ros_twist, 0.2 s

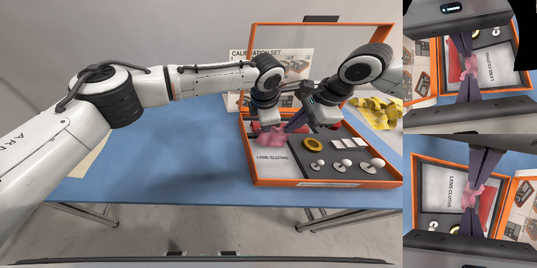R 494 -322 117, 25 0 -97, 97 -1 25, 3. L 497 -241 118, 22 -41 -88, -97 2 -25, 3. Base. Head 0 48. Camera 149 0 472, 67 0 -74, 0 -100 0

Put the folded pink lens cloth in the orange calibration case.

right_twist: {linear: {x: -0.067, y: 0.003, z: -0.039}, angular: {x: -0.04, y: -0.05, z: 0.00}}
right_gripper: {position: 0.002}
left_twist: {linear: {x: -0.068, y: -0.003, z: -0.043}, angular: {x: -0.01, y: -0.05, z: 0.00}}
left_gripper: {position: 0.000}
cmd_vel: {linear: {x: 0.000, y: 0.000}, angular: {z: 0.00}}
head: {pan: 0.00, tilt: 0.00}
